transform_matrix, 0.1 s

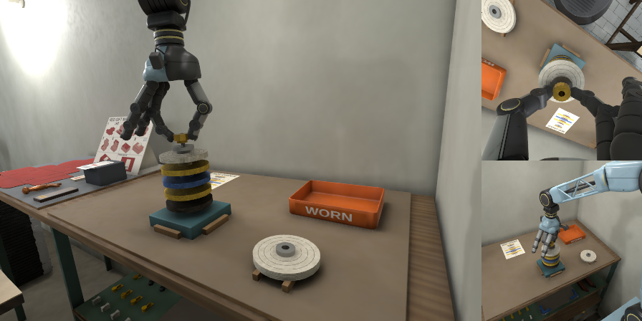R 631 110 227, 0 0 -100, -44 90 0, 29, tips 0 -27 175, 30 113 166, 0 25 178, -30 113 166. Base. Camera 230 -311 278, 81 54 -22, 54 -84 -7
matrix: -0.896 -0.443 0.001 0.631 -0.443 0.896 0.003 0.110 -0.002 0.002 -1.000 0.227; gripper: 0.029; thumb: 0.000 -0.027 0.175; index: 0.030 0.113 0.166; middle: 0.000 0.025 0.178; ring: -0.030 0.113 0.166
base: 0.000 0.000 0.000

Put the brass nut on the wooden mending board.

matrix: -0.661 -0.750 0.003 0.631 -0.750 0.661 0.000 0.110 -0.002 -0.002 -1.000 0.228; gripper: 0.014; thumb: 0.000 -0.005 0.166; index: 0.030 0.105 0.171; middle: 0.000 -0.011 0.161; ring: -0.030 0.105 0.171
